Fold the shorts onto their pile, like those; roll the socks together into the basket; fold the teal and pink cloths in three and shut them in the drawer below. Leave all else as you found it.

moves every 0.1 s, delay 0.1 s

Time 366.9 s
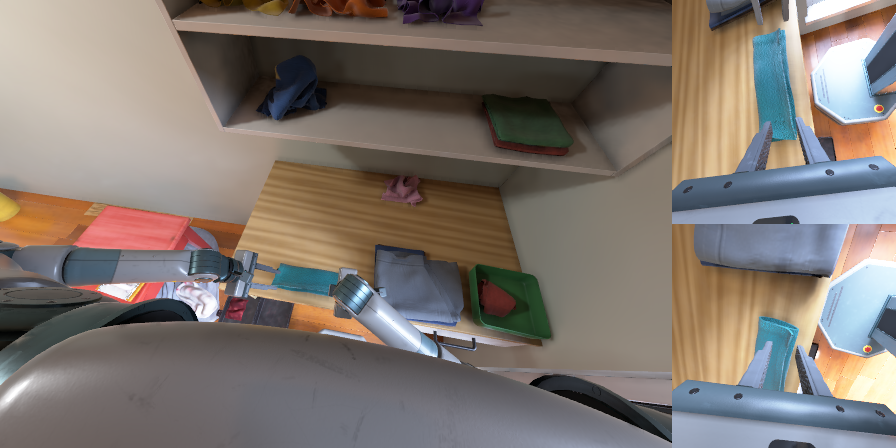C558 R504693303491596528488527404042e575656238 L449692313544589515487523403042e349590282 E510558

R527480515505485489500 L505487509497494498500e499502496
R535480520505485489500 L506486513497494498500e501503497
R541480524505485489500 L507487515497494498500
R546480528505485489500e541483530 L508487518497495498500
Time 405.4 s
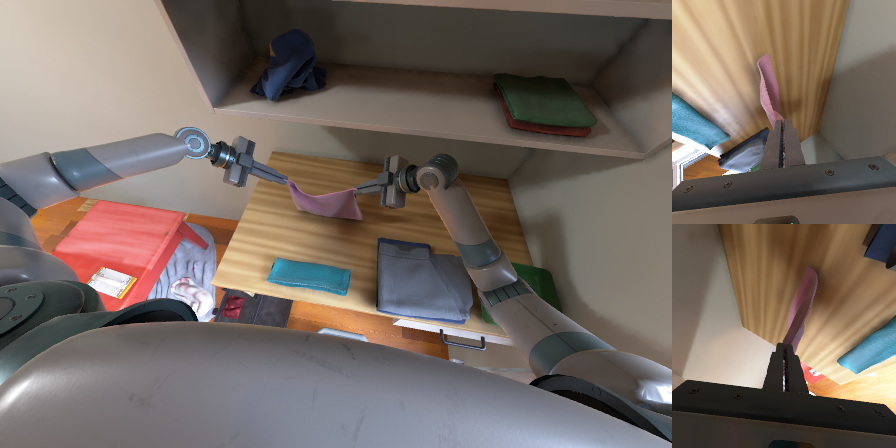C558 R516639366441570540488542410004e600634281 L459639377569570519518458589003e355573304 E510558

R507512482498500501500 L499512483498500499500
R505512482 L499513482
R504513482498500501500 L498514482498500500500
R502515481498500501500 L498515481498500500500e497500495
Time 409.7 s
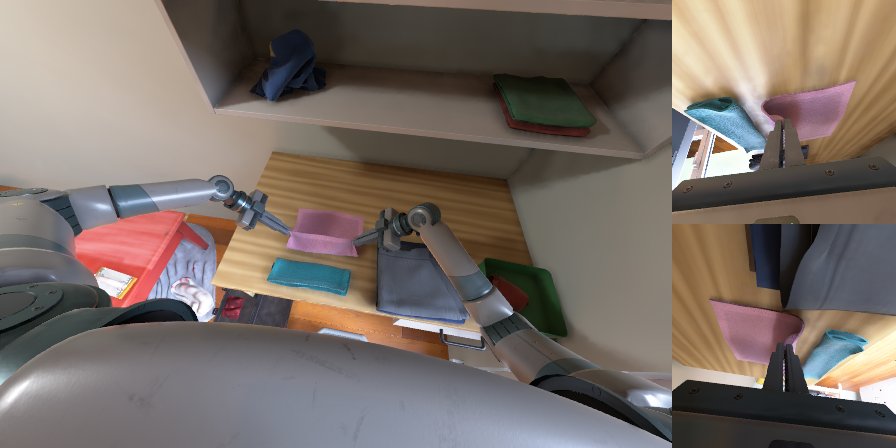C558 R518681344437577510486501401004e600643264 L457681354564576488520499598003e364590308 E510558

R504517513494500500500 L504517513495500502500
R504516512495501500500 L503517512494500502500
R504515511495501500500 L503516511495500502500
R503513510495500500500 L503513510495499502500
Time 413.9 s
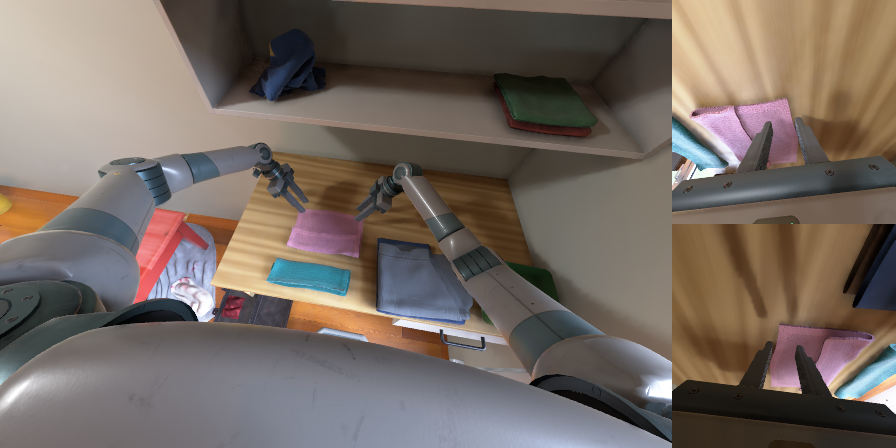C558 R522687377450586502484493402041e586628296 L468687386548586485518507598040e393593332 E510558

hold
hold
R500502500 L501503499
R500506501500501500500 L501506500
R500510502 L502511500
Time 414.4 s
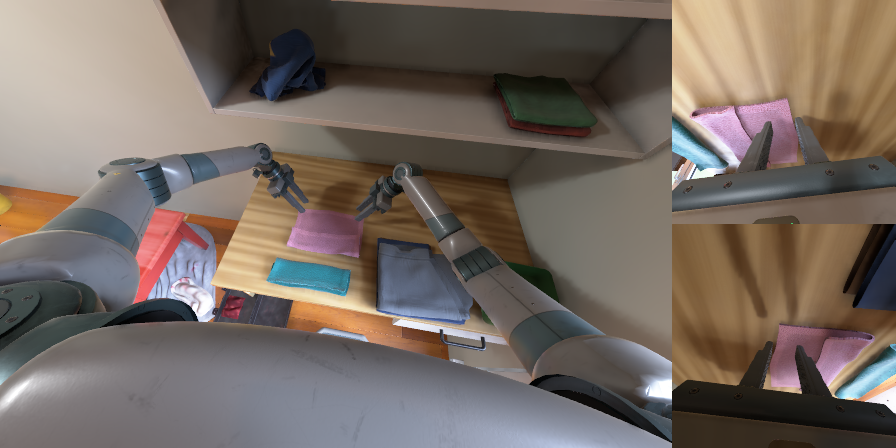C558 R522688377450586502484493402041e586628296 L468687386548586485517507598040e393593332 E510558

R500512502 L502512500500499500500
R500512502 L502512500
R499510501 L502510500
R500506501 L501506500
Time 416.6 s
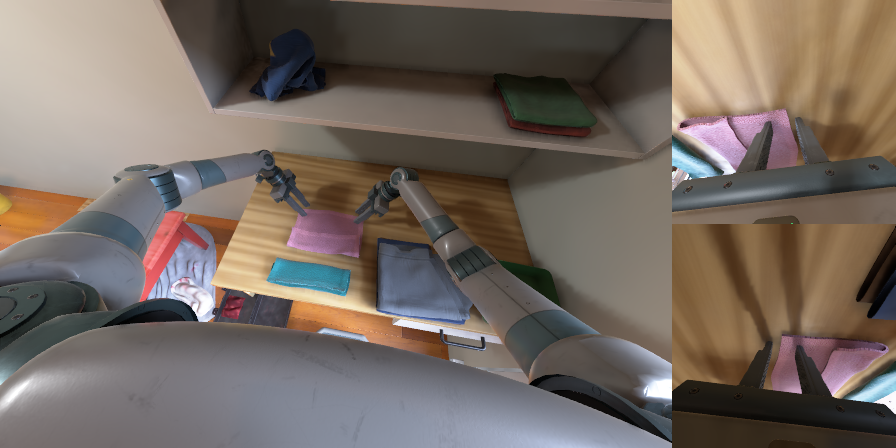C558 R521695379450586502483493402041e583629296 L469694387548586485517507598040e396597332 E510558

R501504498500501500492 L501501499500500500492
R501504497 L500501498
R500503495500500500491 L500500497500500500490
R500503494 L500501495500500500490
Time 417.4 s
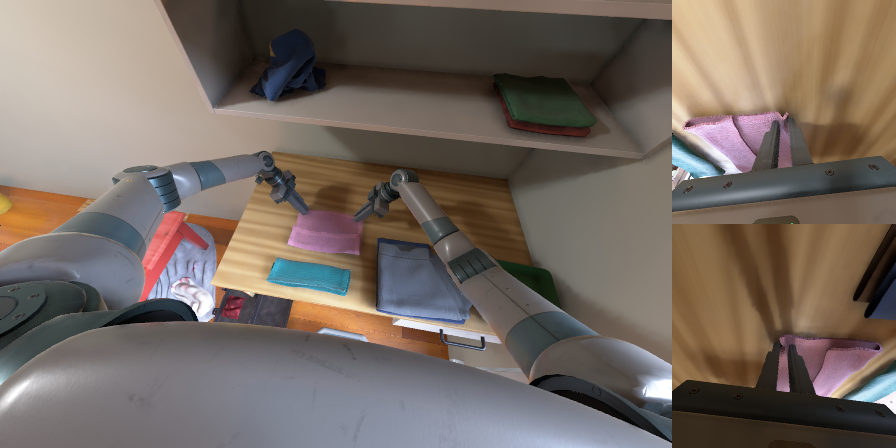C558 R521695378450586503483493402008e584630295 L469695386549586485517507598011e395598331 E510558

R500504493500500500495 L499502494500500501494
R500503493 L499502493
R500503493 L498502493
L498502494500500500500
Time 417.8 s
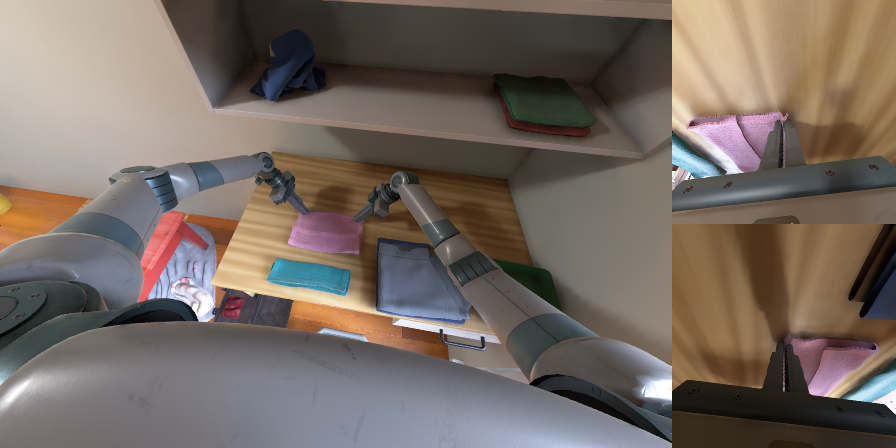C558 R521695376449586504482494402004e584631293 L469694384549586485516507598004e394597330 E510558

hold
L499501497500500500490
L499502497
L499502497500500501500
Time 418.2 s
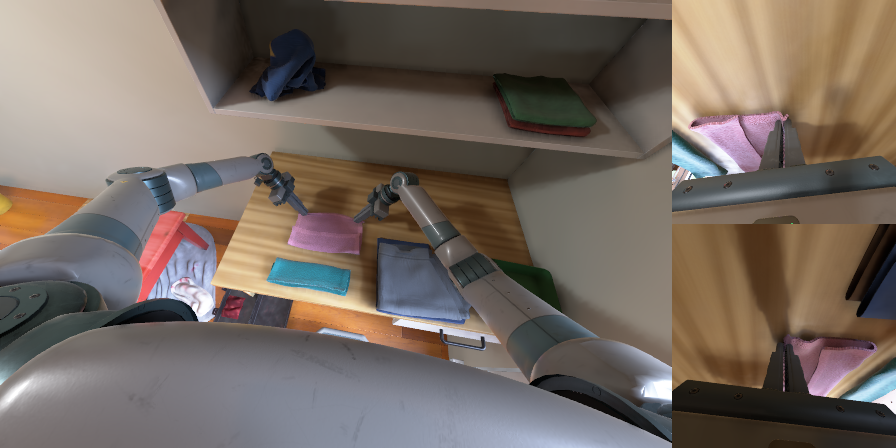C558 R521695376449586504482494402004e584631293 L469694384549586486516507598003e393598330 E510558

hold
hold
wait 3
R500498493500500499500 L499497494501500501500
R499493489501500499500 L498491490502500500500
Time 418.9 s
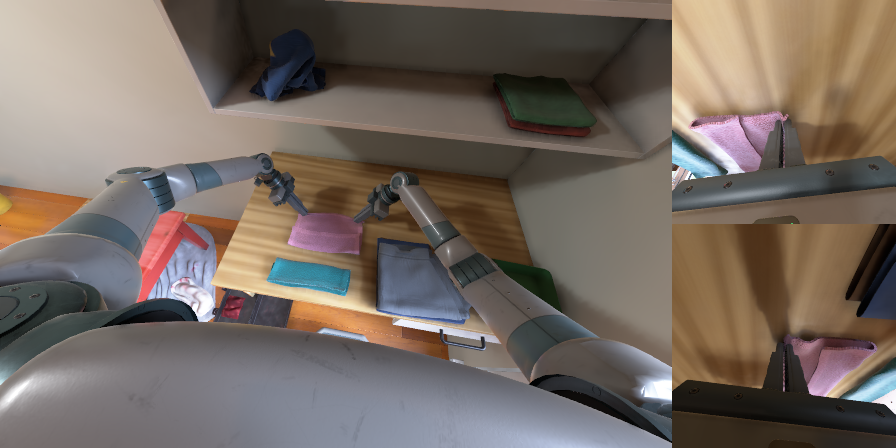C558 R521694375449586504482494402004e584631293 L469694384549586486516507598003e393597330 E510558

R499485485502500499500 L497484487503500500500
R499479484503499499500 L497478485504500500500
R499475483503499499500 L497475483504501500500
R499475482503499499500 L497475482504501500500
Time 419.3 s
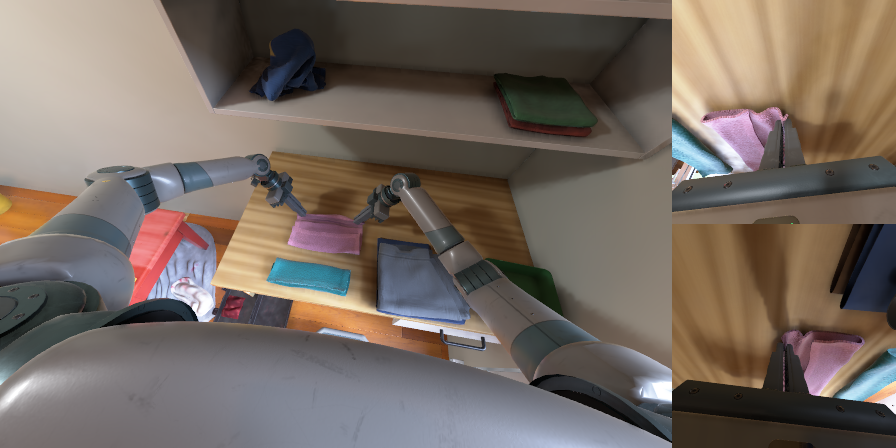C558 R520690371451587506483497402004e587633289 L468689379549587489516504599003e387595327 E510558

R499477480503500500500 L496476481503501499500
R498479480503500500500 L496479480503500500500
R498483479503500500500 L496483480503500500500
R498488479503499499500 L496488479504500500500
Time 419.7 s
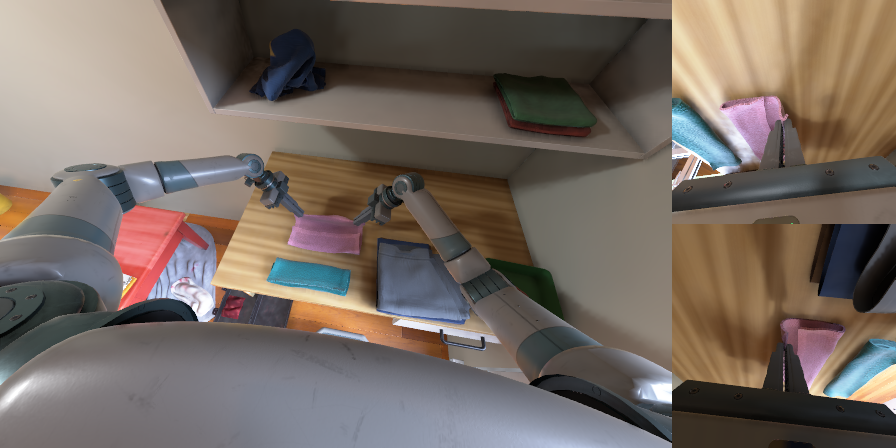C558 R519682364451587509483500402004e591635284 L467682373549587492517499599003e379590324 E510558

R497493479505499499500 L496493479505500499500
R497498479506499499500 L495498478506500499500
R497501478507500499500 L496501478507500499500e484495487
R498502478507500499500 L496502478507500499500
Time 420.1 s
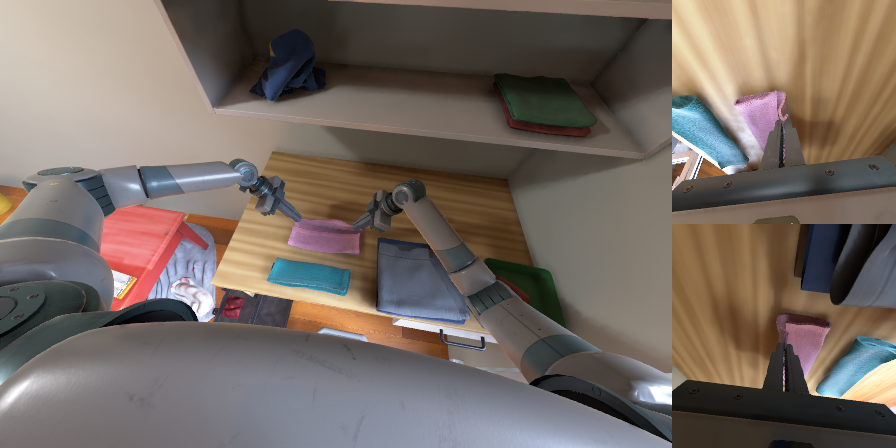C558 R518680357452587513484506402004e594638278 L465679366550587497517493598003e372587319 E510558

R498504478507500499500 L496504478507500499500
R498506478507500499500e508508477 L497506479507500499500
R497510479507500499500 L496511479507500499500
R497512480507500499500 L496514479507500499500
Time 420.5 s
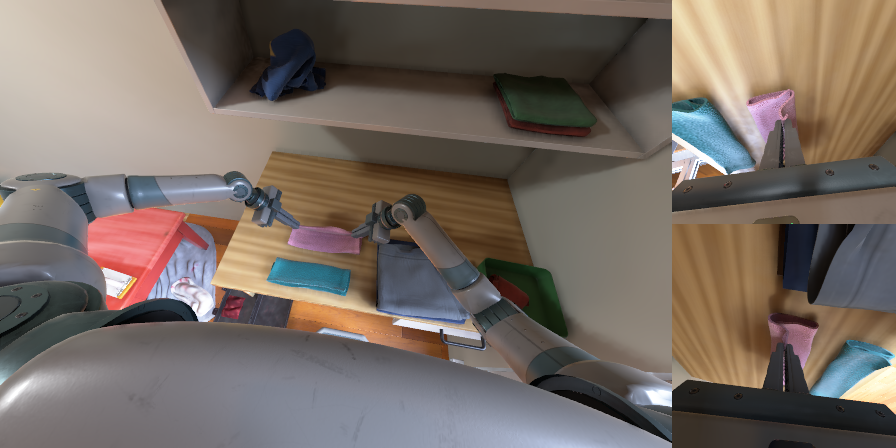C558 R517681350453586521483515402004e597642270 L464681359551586504517485597003e367586314 E510558

R498515480506500499500 L496515480507500499500
R499515482506500498500 L497515481507500499500
R499514484506500498500 L497514484506500500500
R499512486506500499500 L498512487506500500500
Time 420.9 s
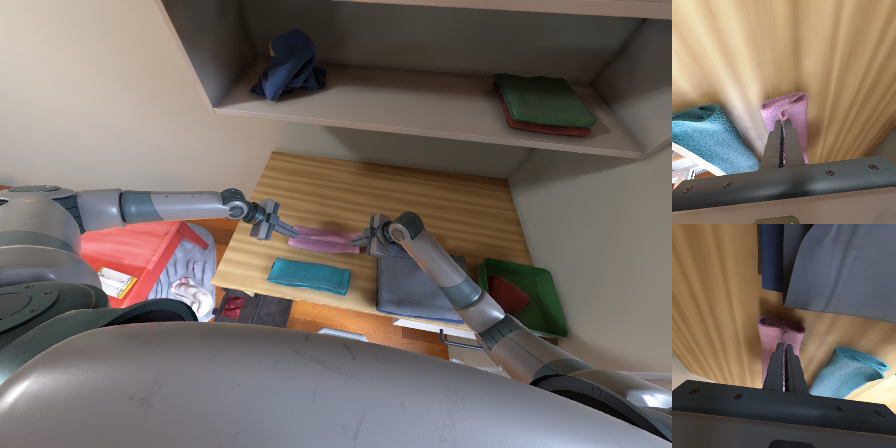C558 R516687344454585527484522404004e598645261 L463686353553584511517477596003e363588309 E510558

R499507491505500499500 L498507492
L499503495503500500500
hold
hold
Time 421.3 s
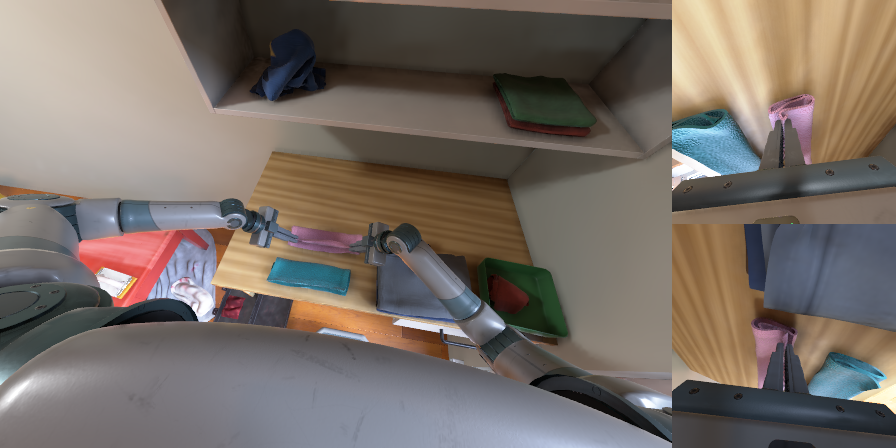C558 R515689342455584531484527405004e598647255 L462689350553584515517473595003e362590306 E510558

hold
R501498499507500499500 L501499500507500499500
R501498499513501497500 L501498499513500499500
R500497498518501496500 L502497498518499498500
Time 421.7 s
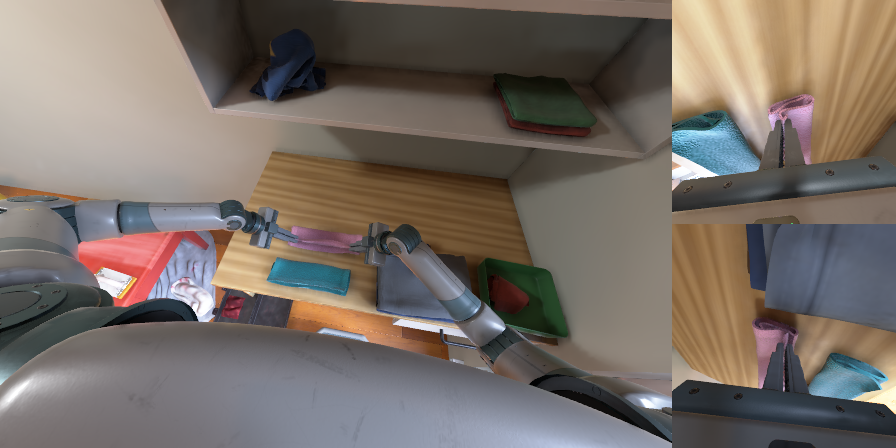C558 R515689341456583534484530406004e598647254 L462689350553583518517470594003e361591304 E510558

R499496497520501495500 L502496497520499498500
R499495497520501495500e498506469 L502496498521499497500
R500496498519501496510 L501496498520499498510e494527460
R500496498513501497507 L500496498514499498507e496522467
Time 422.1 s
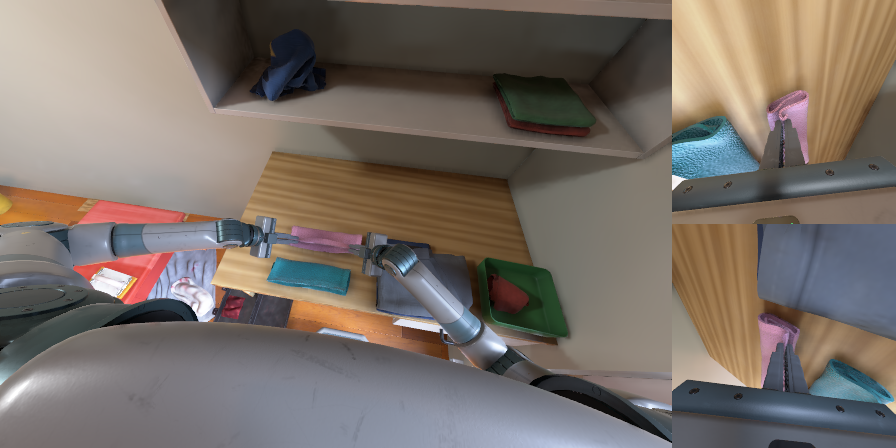C558 R515688341461576553486551415009e598650245 L463688350555575536515449585003e359597295 E510558

R500498497507500499508 L501497497507499499508e498515478
R499498497 L500498498
R500499497501500500516 L501499497501500500517e500505492
R500498496500500500500 L500498496e500505492
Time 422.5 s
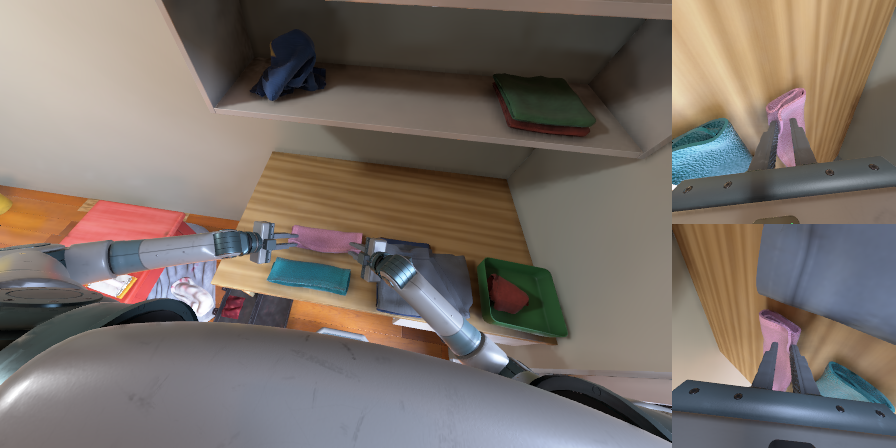C558 R515688341462571559486559420032e597650239 L463688349555571543514441580032e357603286 E510558

R500497495 L500497494e499505491
R501494493501501499500 L499494493501501502500e498502492
R502490492502501497500 L498490493503502504500e497499493
R502483490502502496500 L497483491504503505500
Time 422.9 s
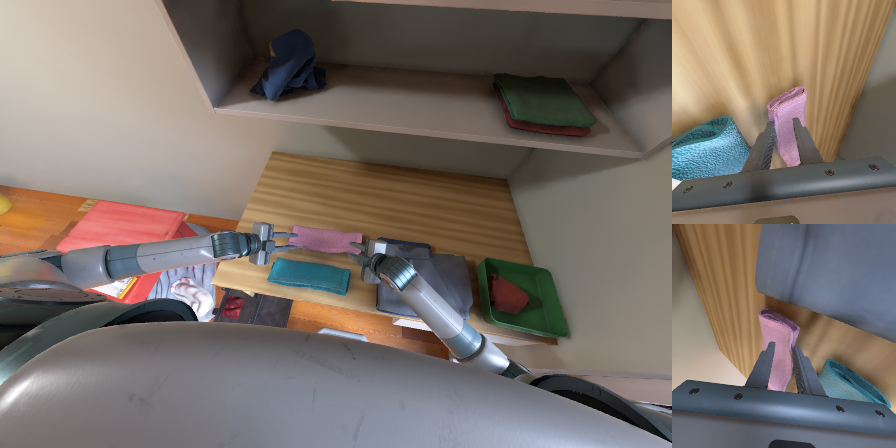C558 R515686339464571560487560421032e597651237 L462686347554572544516440579032e357604282 E510558

R503478488503502495500 L496478489504504506500
R504474486503502495500 L496474488504504506500
R504473486503501495500 L496473488504504506500
R504475487503501495500e497502498 L496475489505503505500
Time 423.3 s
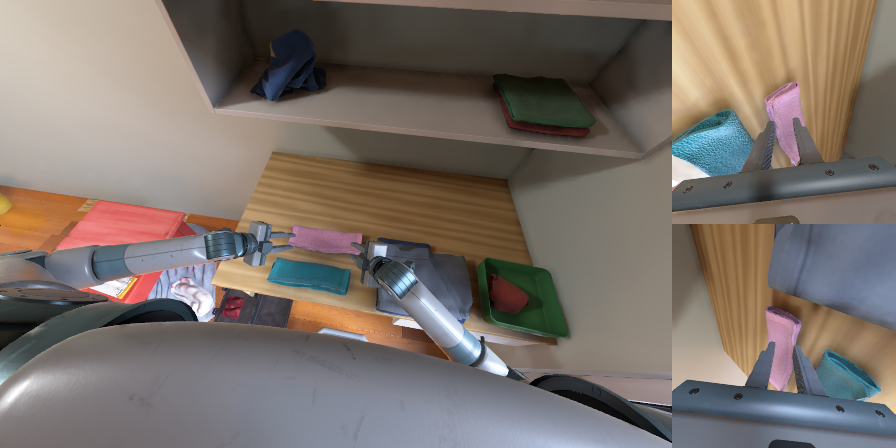C558 R516680335468571563488563423032e595652235 L461680344552573544523438575032e354601281 E510558

R504479489502502496500 L496479491504503505500
R503487493502502497500 L498487494
R502493497 L499493497
hold
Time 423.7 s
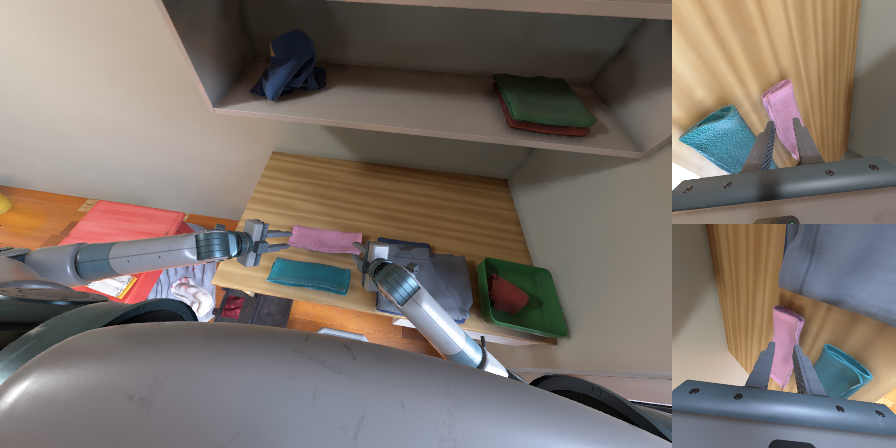C558 R517673332473571565490565425032e594652233 L459673342549574546528437572032e352596281 E510558

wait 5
L501499498
hold
hold
hold
L501499499
B494500500
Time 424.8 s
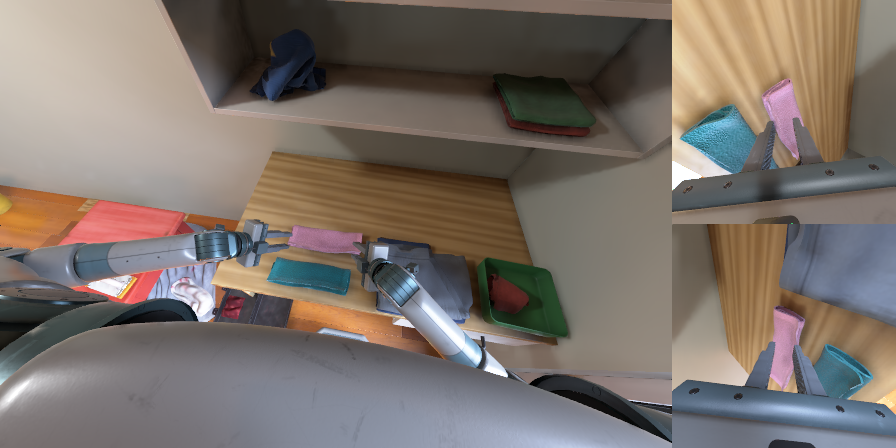C558 R517673332473571565490565425032e594652233 L459673341549574546528437572032e352596281 E510558

B482499500
L501498498501500500500 B469499500
B457498500
L500497494 B447498500
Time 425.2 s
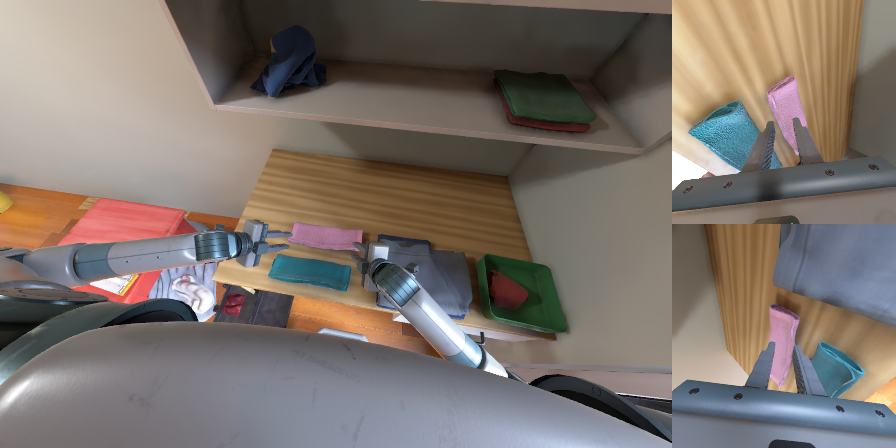C558 R516673331473571565490565425032e593652231 L459673340549574545528437572032e351596278 E510558

B439498500
B435498500
B433498500
B433498500
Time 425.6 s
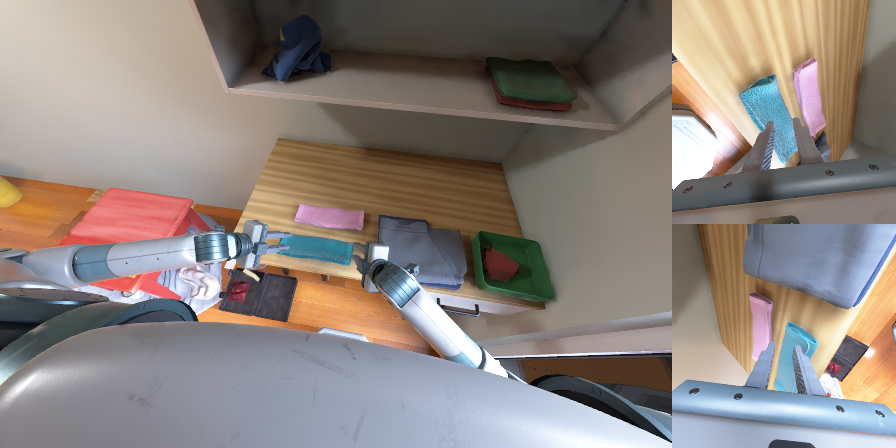C558 R517673332473571565490566425032e594652233 L459673341549574546528436572032e351596280 E510558

B436498500
B442498500
B450498500
B460498500
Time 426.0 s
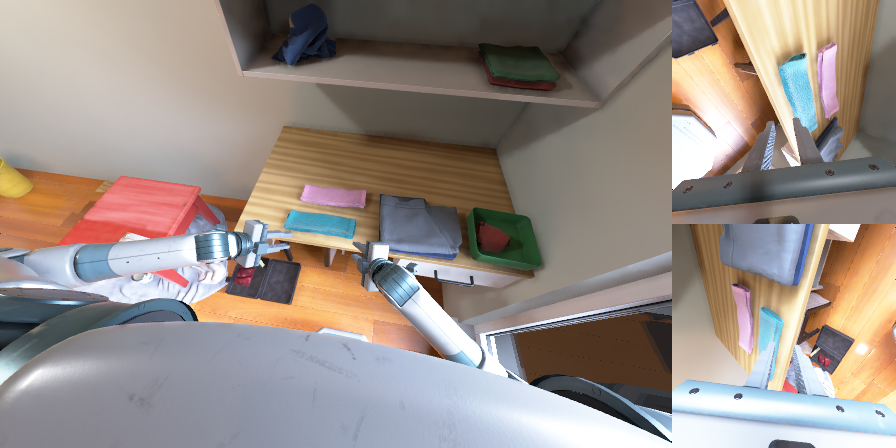C558 R517672333473571566490566425032e594652234 L460673342549574546528436572032e352597281 E510558

B472499500
B485500500
hold
hold
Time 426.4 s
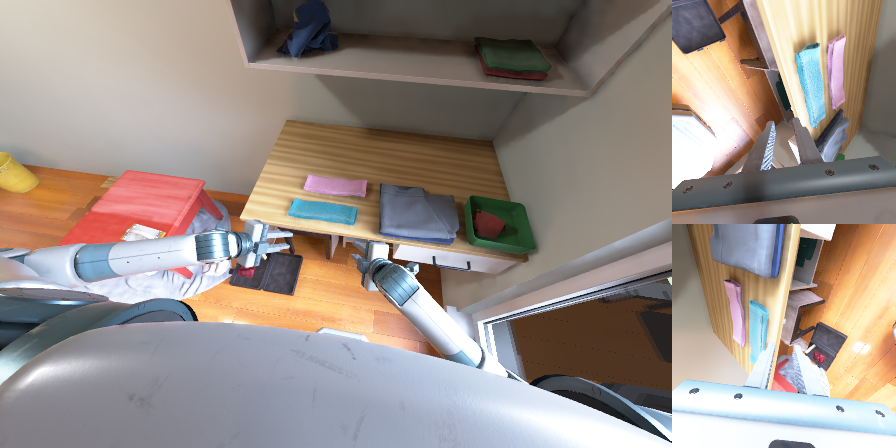C558 R517672333473570566490566425032e594652235 L460673342549573547528436571032e352597282 E510558

hold
hold
hold
hold
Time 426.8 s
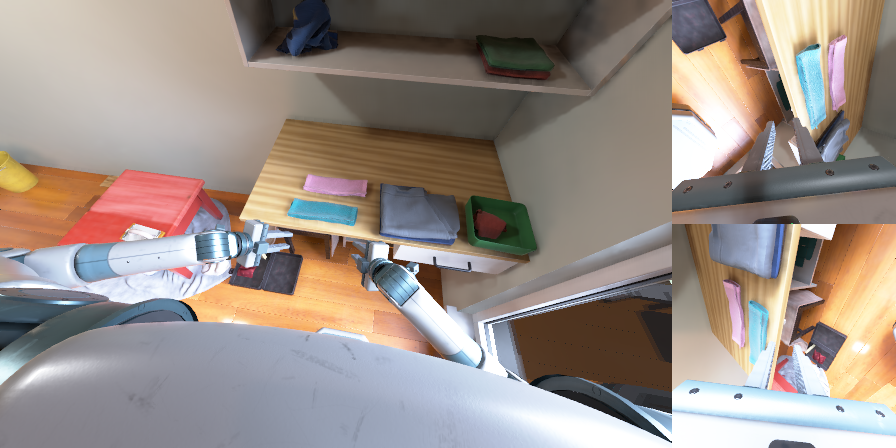C558 R517673332473571565490565425032e594652233 L460673341549574546528436572032e352596280 E510558

hold
hold
hold
hold
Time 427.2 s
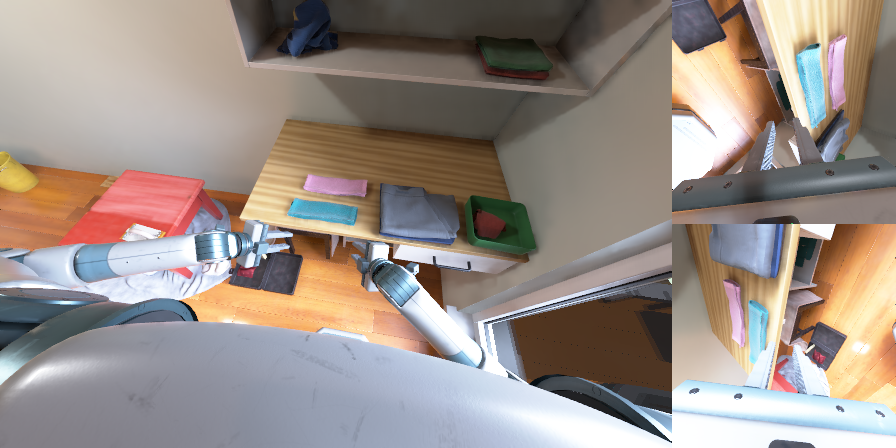C558 R517673332473571565490565425032e594652233 L459673341549574546528436572032e352596280 E510558

hold
hold
R512501497502502499504 L500499504502505504524
R524504496504503497500 L500498510504510508500
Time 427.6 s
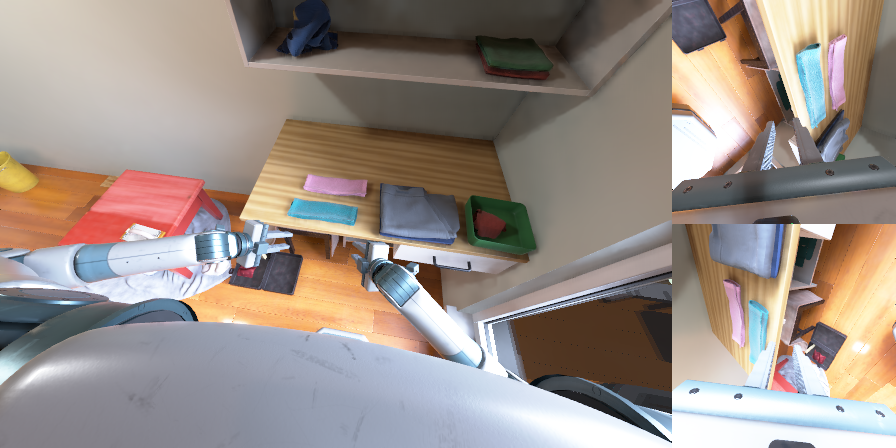C558 R517673332473571565490566425032e594652233 L460673341549574546528436572032e352596280 E510558

R538506493505504496500e523492476 L499498516505514510500
R544507492505505496500e529489473 L500497518505515511500
R550508490505505496500e533486471 L499497520505515511500
R553509489505505496500e533483468 L499497522506515511500
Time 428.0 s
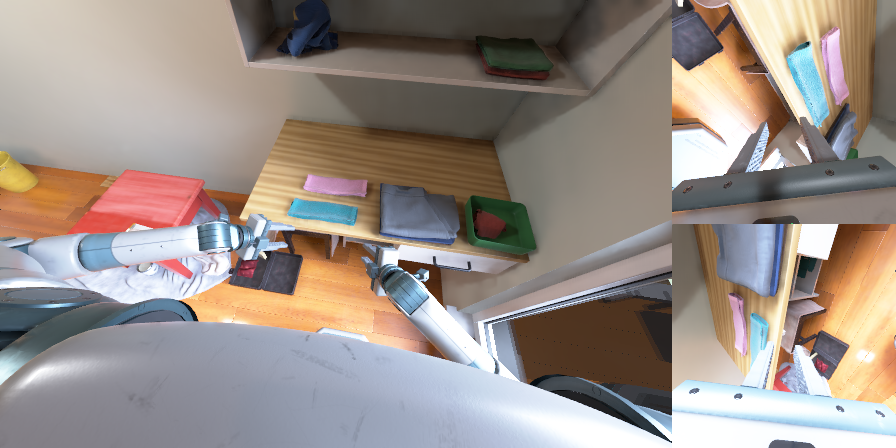C558 R527674331479568570490569429036e600650226 L459673346548576543544436564056e353594286 E510558

R556510489506505496500e534481467 L498497524506515511500
R557510489506505496500e534478466 L498497525505515511500
R558512489506505495500e532477467 L498497526505515511500
R558512489505505495500e528476468 L498497526505515511500
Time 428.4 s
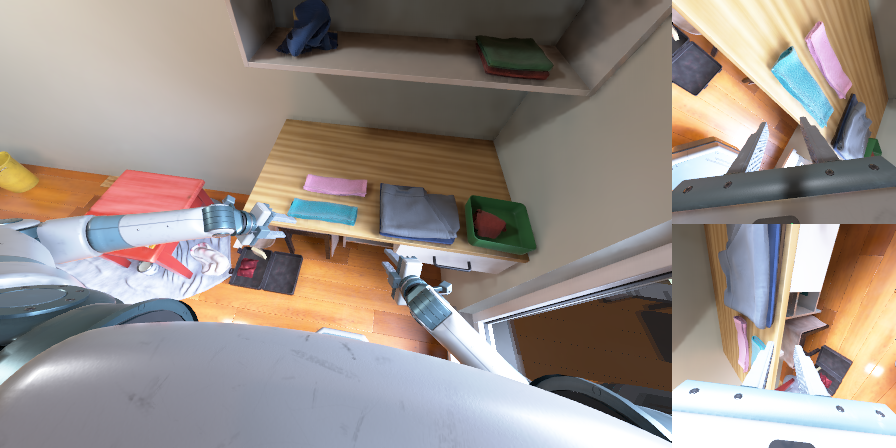C558 R546678328486565575489574434036e612643215 L458672354545580540563440550056e355591294 E510558

R556513490505505495500e523478469 L498498525506515512500
R554514490505505496500e517481470 L499498525506515512500
R552517491505505496500e505487467 L499499524506515511500
R551519492505505496500e496491466 L498501524505515511500
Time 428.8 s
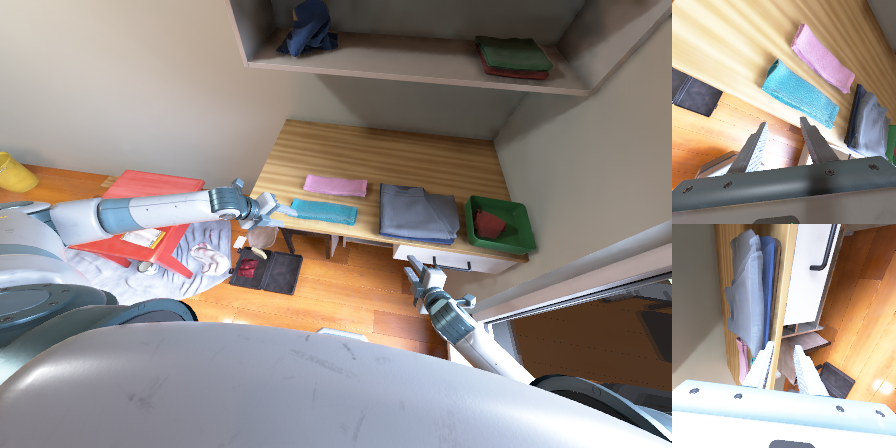C558 R565683324494560579489579439036e621636204 L458672364541583537578447533056e358589301 E510558

R550523494505505496500e486497466 L498503524505515511500
R551526495505504496500e485499472 L498504525505515511500
R552529496504504497500e480504476 L499505526506515511500
R552531497504504496500e477507481 L499505526506514511500
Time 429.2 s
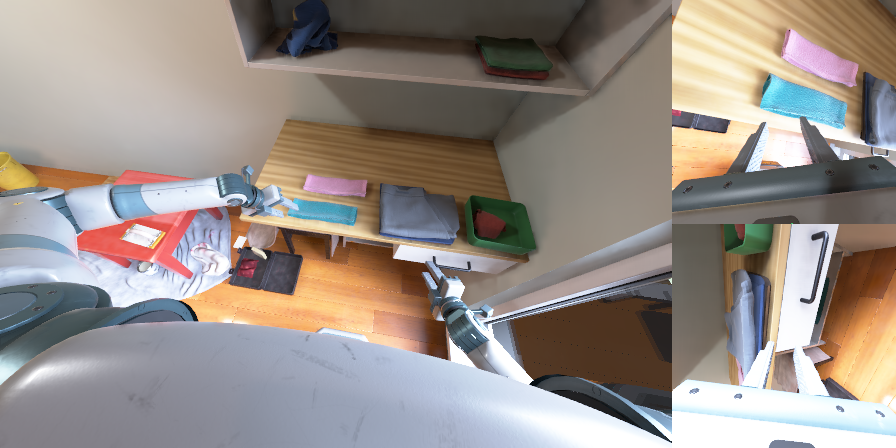C558 R583691323501556583490583444036e619633193 L457673372537586535589456514056e362588308 E510558

R551532498504505496500e475510487 L499506525506514511500
R549532498505505496500e476511493 L498507524505514511500
R546530498505505496500e476513497 L498507523505515512500
R542528498504504497500e473515501 L499506522506515512500
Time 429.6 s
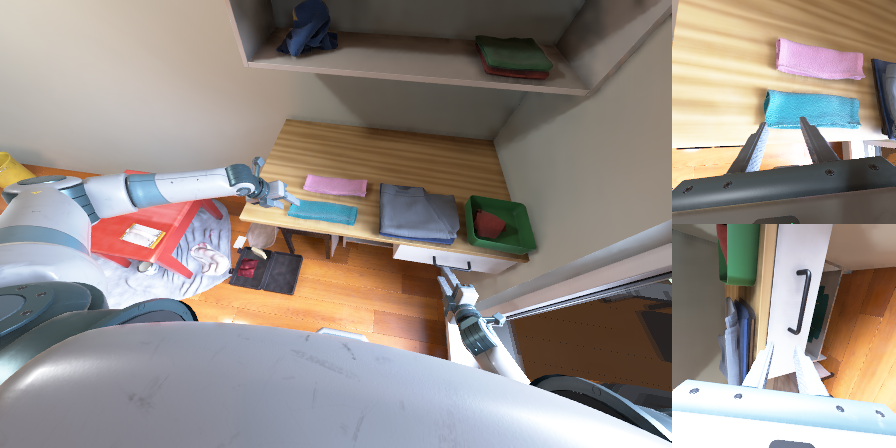C558 R601702322507551586491586449036e612635187 L456675382531588535595468495056e367587315 E510558

R537524499504504496500e471516503 L499505518506515511500
R532520499504504497500 L499504515506514510500
R520513498 L498502510504510507500
R510506498501502499500 L499500504502505504500
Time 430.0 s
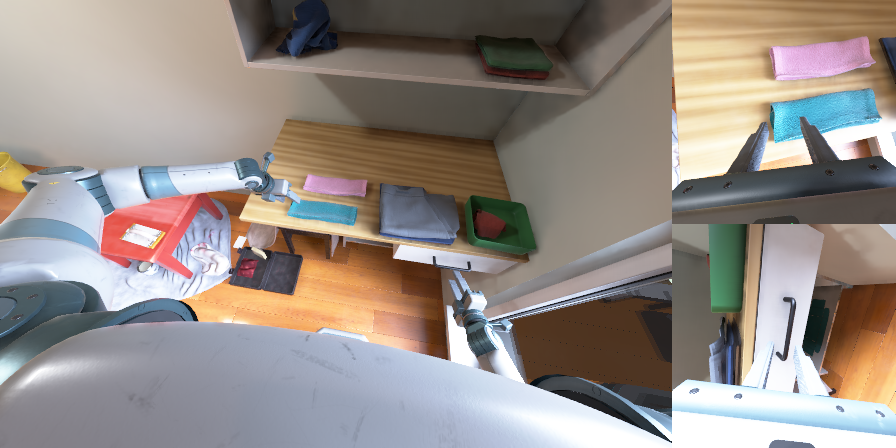C558 R614711322513546588492589454036e602640187 L456677389526590536595482476056e372587320 E510558

hold
hold
hold
hold
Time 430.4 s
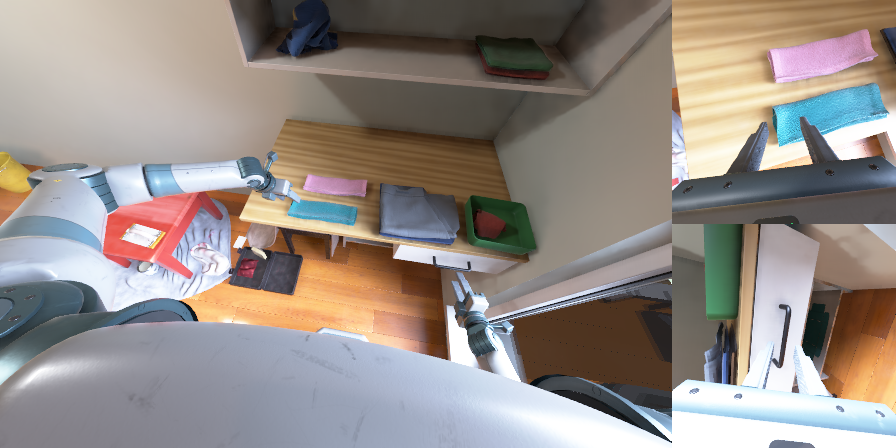C558 R617713322515546588492589455036e600642188 L455678390524590536595486472056e373587321 E510558

hold
R499499500
hold
R499499500
L500499500
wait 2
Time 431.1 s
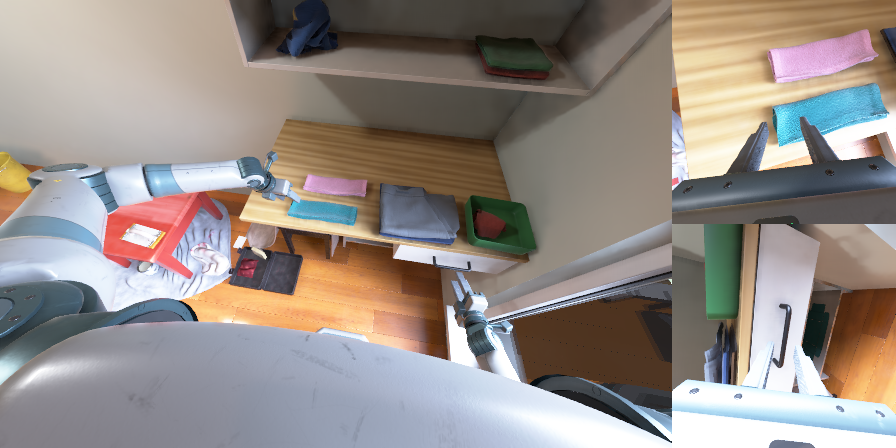C558 R616712322515546588492589455036e600642188 L455678390524590536595486472056e373587321 E510558

L500499499
R501501502
R501503507
R502506514
R503509519
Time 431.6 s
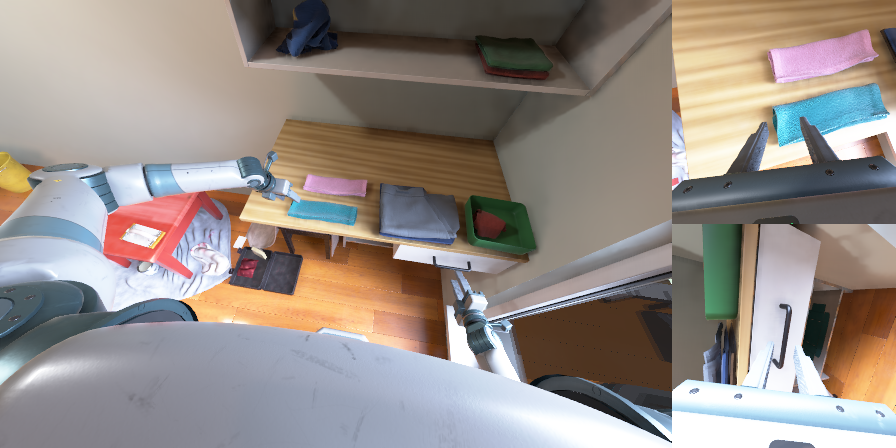C558 R617713324515545588492589455036e600642189 L455678390524590536595486472056e373587321 E510558

R503511521
R503511522
R503510521
R503508518
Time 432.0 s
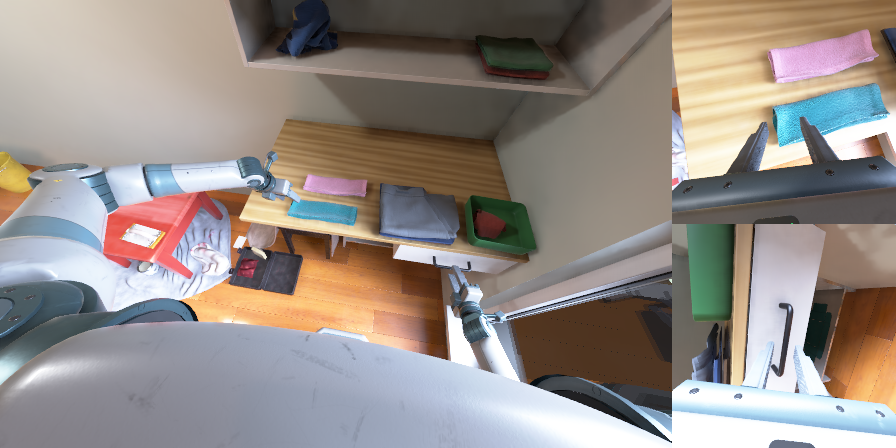C558 R618718332515545588492589455036e599646199 L455678390524590536595486472056e373587321 E510558

R502505513
R501503507
R500501502500501500500
hold
